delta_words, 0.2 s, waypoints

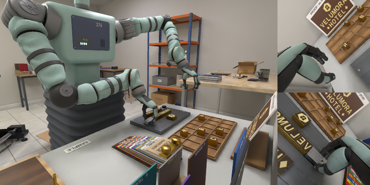R 45 271 650, -4 100 4, 78 5 -63, 20, tips 13 21 104, 17 54 105, 3 54 105. L 273 162 821, 0 100 0, -76 0 65, 34, tips 13 -16 105, 20 -63 105, 5 -63 106. Base. Camera 303, 0 22 98, 100 0 0

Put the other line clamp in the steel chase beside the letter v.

R down 1 near 1 cw 2 close 15t501516495i500488496m500495498 L right 0 open 1t500500500i499500500m500500500
